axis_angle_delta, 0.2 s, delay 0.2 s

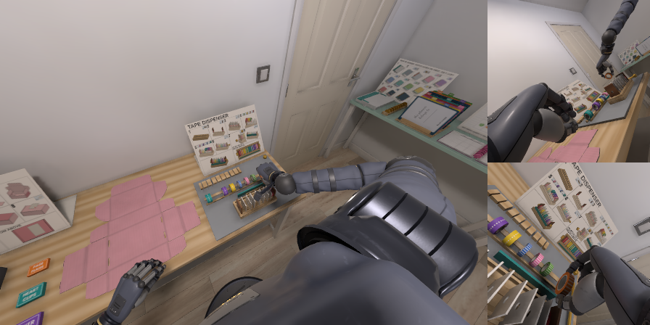R 435 -374 136, 22 -24 -95, 97 -5 24, 25, tips 15 18 124, 15 72 126, 6 44 64, -10 41 57, -22 41 52. L 340 131 132, 38 -69 -62, -30 54 -79, 5, tips 15 -37 125, 21 -57 125, 4 -57 126, -13 -58 122, -28 -59 109. Base. Head -34 49. Camera 115 -44 759, 55 -37 -75, -57 -83 0

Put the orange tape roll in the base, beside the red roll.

right position: -4.5 1.1 -0.3; rotation: -0.96 0.19 -0.18 1.9; gripper: 1.0; thumb: 0.1 1.3 -0.2; index: 0.1 -1.3 -0.2; middle: 0.0 0.1 -0.2; ring: 0.0 0.2 -0.1; little: 0.0 0.1 -0.2
left position: 0.0 0.0 0.0; gripper: 0.5; thumb: 0.0 0.0 0.0; index: 0.0 0.0 0.0; middle: 0.0 0.1 -0.1; ring: 0.0 -0.1 0.0; little: 0.0 0.0 0.0
base: 0.0 0.0 0.0
head: 0.1 0.0
